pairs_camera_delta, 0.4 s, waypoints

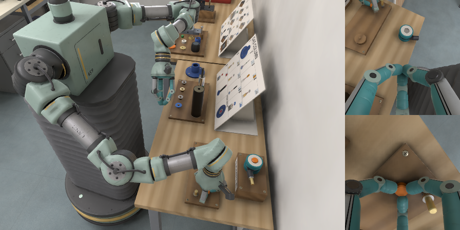R 123 276 870, -1 69 73, -99 7 -8, 16, tips 0 -18 131, 13 7 131, -14 8 131. L -39 -52 937, -1 99 11, -72 7 -70, 0, tips 0 8 147, 7 -4 147, -6 -4 147. Base. Camera 836, 1 -69 -72

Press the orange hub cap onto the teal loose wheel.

R: position x=-3 y=-26 z=-24 grip=-15 thumb thumb_x=+0 thumb_y=+17 thumb_z=-11 index index_x=-21 index_y=-12 index_z=-19 middle middle_x=+21 middle_y=-12 middle_z=-18 | L: position x=+0 y=+0 z=+0 thumb thumb_x=+0 thumb_y=-4 thumb_z=-2 index index_x=-4 index_y=+3 index_z=-3 middle middle_x=+4 middle_y=+3 middle_z=-3 | base forward=+0 left=+0 turn_left=+0.0
